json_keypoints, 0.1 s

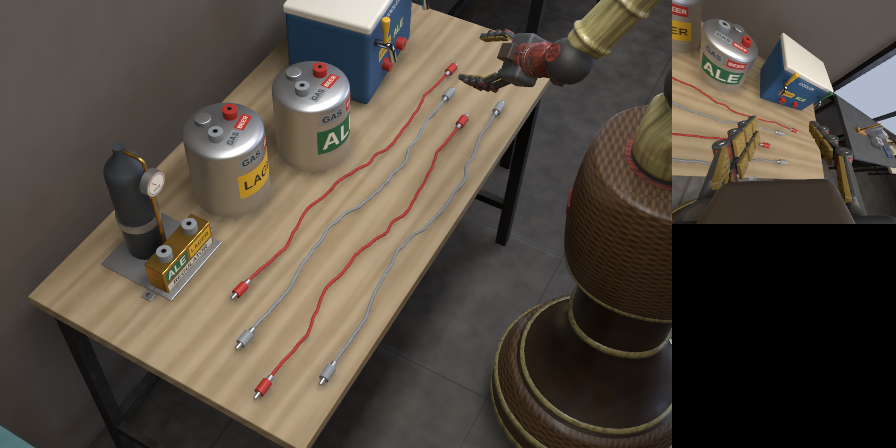R 446 -57 322, 61 -56 -56, -15 -78 61, 81. Base. Camera 314 1349 1460, 19 -61 -77, -96 -29 -1
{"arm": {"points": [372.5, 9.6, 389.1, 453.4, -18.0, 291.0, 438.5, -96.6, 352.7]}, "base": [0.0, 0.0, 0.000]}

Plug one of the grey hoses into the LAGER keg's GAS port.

{"arm": {"points": [396.6, -17.8, 378.2, 458.0, -59.8, 279.3, 461.0, -105.7, 319.5]}, "base": [0.0, -0.1, 0.000]}
